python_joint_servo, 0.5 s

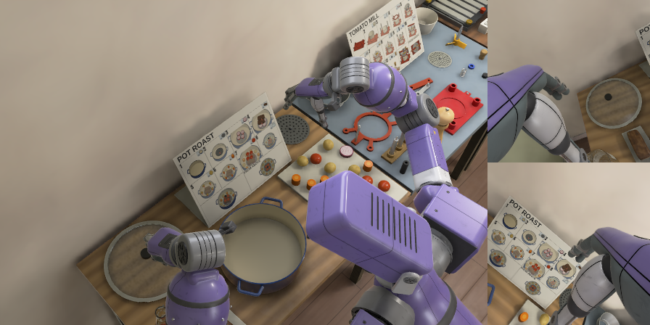R joints 127 55 -49 106 -104 107 -138, 511 -259 1142, 0 0 -100, 100 0 0, 96, tips 15 -12 123, 23 106 124, 6 106 125, -10 40 66. L joints 126 53 -40 103 74 -115 38, 498 275 1167, 0 0 -100, -100 0 0, 96, tips 15 12 123, 23 -106 124, 6 -106 125, -10 -40 67. Torso joints 338. Base. Camera 78 565 2196, 36 -46 -81, -80 -61 -1
right.servo_j([2.221, 0.969, -0.851, 1.845, -1.816, 1.873, -2.416])
right.gripper.move(0.096)
right.move_thumb(0.015, -0.012, 0.123)
right.move_index(0.023, 0.106, 0.124)
right.move_middle(0.006, 0.106, 0.125)
right.move_ring(-0.010, 0.040, 0.066)
left.servo_j([2.193, 0.924, -0.692, 1.803, 1.297, -2.007, 0.664])
left.gripper.move(0.096)
left.move_thumb(0.015, 0.012, 0.123)
left.move_index(0.023, -0.106, 0.124)
left.move_middle(0.006, -0.106, 0.125)
left.move_ring(-0.010, -0.040, 0.067)
torso.move(0.338)
base.move(0.000, 0.000, 0.000)

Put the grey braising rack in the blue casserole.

right.servo_j([2.220, 0.972, -0.849, 1.847, -1.814, 1.871, -2.417])
right.move_middle(0.005, 0.106, 0.125)
left.servo_j([2.196, 0.921, -0.693, 1.805, 1.296, -2.010, 0.667])
left.move_middle(0.005, -0.106, 0.125)
left.move_ring(-0.010, -0.040, 0.066)
base.move(0.004, 0.030, 0.023)
